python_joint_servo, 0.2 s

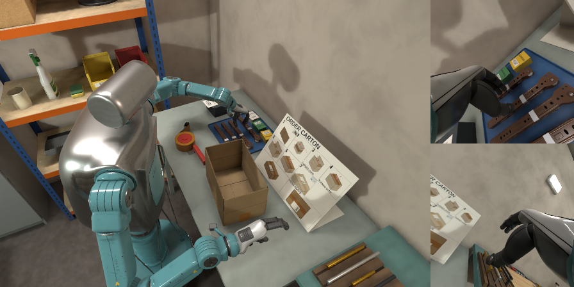R joints 8 38 3 127 30 -30 15, 549 -278 1011, 76 22 -60, 59 13 80, 70, tips 15 4 125, 21 89 125, 4 90 125. L joints 38 66 -34 108 39 -73 57, 517 421 868, -2 -1 -100, -91 -41 2, 34, tips 15 -22 124, 21 -71 126, 4 -72 126. Torso joints 269. Base. Camera 369 -682 1795, 1 72 -70, 100 -3 -2
right.servo_j([0.135, 0.656, 0.058, 2.211, 0.519, -0.522, 0.254])
right.gripper.move(0.070)
right.move_thumb(0.015, 0.004, 0.125)
right.move_index(0.021, 0.089, 0.125)
right.move_middle(0.004, 0.090, 0.125)
left.servo_j([0.665, 1.144, -0.595, 1.877, 0.687, -1.281, 1.003])
left.gripper.move(0.034)
left.move_thumb(0.015, -0.022, 0.124)
left.move_index(0.021, -0.071, 0.126)
left.move_middle(0.004, -0.072, 0.126)
torso.move(0.269)
base.move(0.000, 0.000, 0.000)

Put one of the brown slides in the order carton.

right.servo_j([0.134, 0.656, 0.059, 2.211, 0.520, -0.522, 0.254])
right.gripper.move(0.071)
right.move_middle(0.004, 0.090, 0.126)
left.servo_j([0.606, 1.106, -0.621, 1.823, 0.612, -1.199, 1.024])
left.gripper.move(0.035)
left.move_thumb(0.015, -0.022, 0.125)
